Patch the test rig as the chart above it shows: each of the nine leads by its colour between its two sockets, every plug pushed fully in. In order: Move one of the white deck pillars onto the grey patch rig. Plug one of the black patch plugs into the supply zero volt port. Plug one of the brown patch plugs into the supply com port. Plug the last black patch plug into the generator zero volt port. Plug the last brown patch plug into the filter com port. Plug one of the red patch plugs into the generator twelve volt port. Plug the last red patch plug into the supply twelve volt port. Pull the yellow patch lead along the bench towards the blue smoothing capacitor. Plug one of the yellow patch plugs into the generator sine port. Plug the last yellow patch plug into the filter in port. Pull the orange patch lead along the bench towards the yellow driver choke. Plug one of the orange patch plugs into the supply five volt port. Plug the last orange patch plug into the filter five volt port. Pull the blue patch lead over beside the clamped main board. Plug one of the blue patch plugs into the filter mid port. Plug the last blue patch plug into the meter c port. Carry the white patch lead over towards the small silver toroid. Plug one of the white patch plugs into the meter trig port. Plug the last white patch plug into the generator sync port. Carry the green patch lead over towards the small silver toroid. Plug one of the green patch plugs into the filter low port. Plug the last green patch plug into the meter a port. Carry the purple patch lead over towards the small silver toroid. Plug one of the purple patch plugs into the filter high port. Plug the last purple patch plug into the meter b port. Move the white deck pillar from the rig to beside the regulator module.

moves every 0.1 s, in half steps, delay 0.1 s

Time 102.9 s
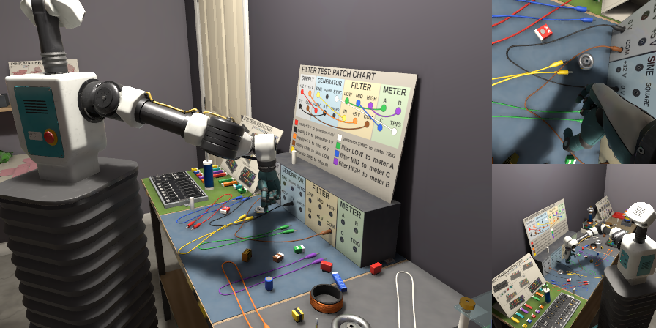C517 R509637546495578438510562578038t516511613i515583614m506543574r490540566l479539559e479558487

R458494497503444530500
R458494494504444529500
R457492492504444529500
R457490492507444530500
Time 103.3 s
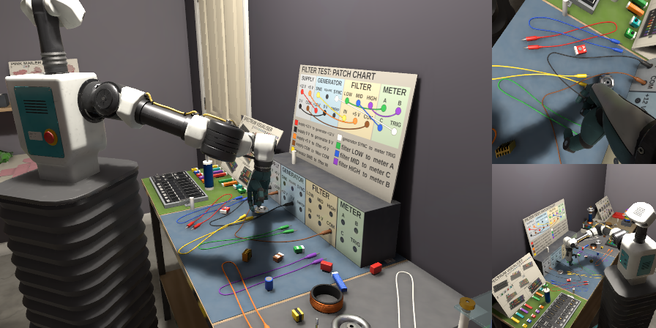C517 R501637545503580440467558574038t516511613i515583614m506543574r490540566l479539559e479560488

R455492493507444530500
R457490492507444530500
R457490492508446531500
R457490489509446533500
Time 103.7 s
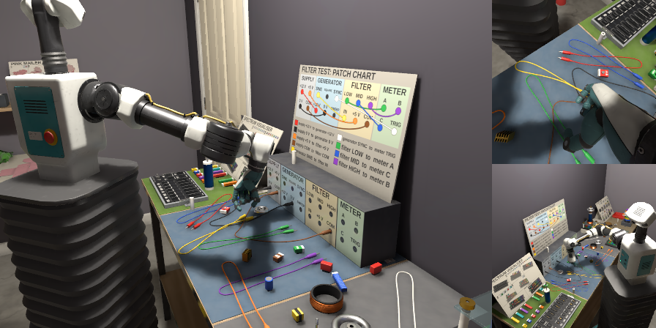C517 R493636544509584446430544556038t516511613i515583614m506543574r490540566l479539559e479562488

R457490489511446532500
R460490490513446530500
R461488491513448530500
R464488492511452529500
